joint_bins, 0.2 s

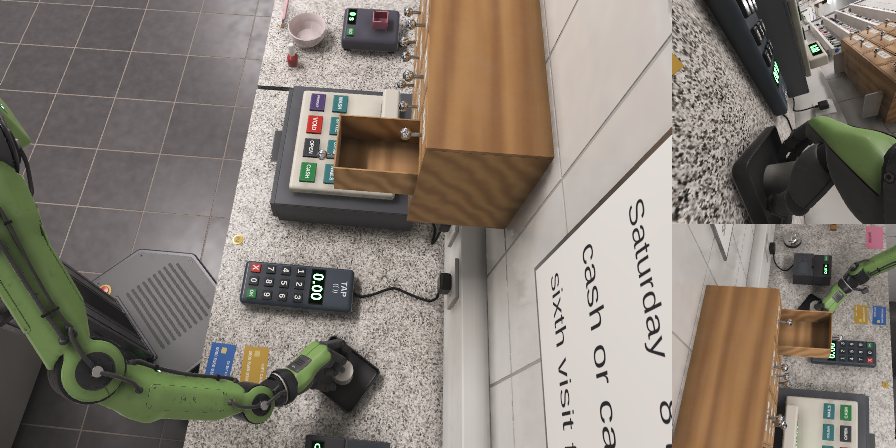R joints -26 56 55 27 16, 326 -644 908, 40 -48 -78, 88 44 18, 50, tips 14 14 125, 24 79 125, 7 79 125, -10 40 66. Torso joints 878. Camera 221 -789 2011, 26 33 -91, 77 -63 -1

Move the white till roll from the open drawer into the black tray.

124 131 130 133 133 133 128 128 128 128 128 128 128 128 128 128 128 128 128
